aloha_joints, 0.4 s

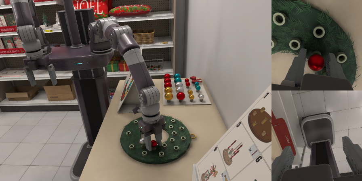R joints -29 11 23 112 0 34 29, 349 -28 261, 0 0 -100, 0 -100 0, 94. L joints 32 76 8 53 0 39 4, 520 473 41, 5 3 -100, 59 -81 0, 40. Torso joints 817. Base. Camera 1136 501 616, -88 -12 -46, -9 99 -8
[0.553, 1.330, 0.133, 0.932, 0.000, 0.684, 0.072, 0.42, -0.506, 0.192, 0.394, 1.954, -0.001, 0.601, 0.507, 1.00, 0.817, 0.000, 0.000, 0.000]

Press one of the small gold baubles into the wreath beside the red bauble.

[0.553, 1.301, 0.138, 0.954, 0.000, 0.685, 0.072, 0.42, -0.506, 0.192, 0.395, 1.955, -0.001, 0.600, 0.507, 1.00, 0.817, 0.000, 0.000, 0.000]
